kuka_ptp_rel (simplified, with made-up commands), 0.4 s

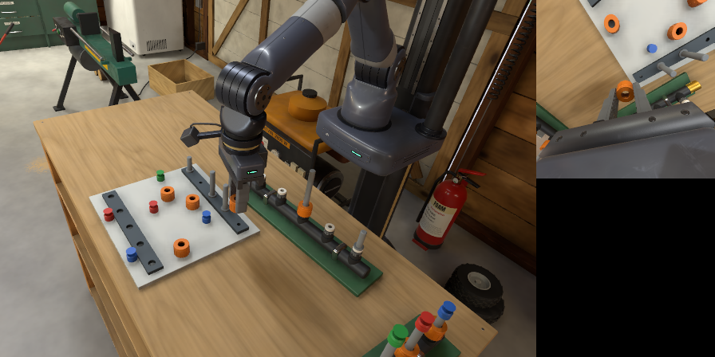R joints -16 54 56 0 70 -150, 621 158 123, 0 0 -100, -25 -97 0, 28. Torso joints 520. Base. Camera 928 588 577, -53 -60 -60, -79 60 10

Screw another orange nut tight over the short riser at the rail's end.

PTP_REL {A1 -8.49, A2 -5.89, A3 7.69, A4 -0.10, A5 -1.66, A6 -8.22}
GRIP(0.0)
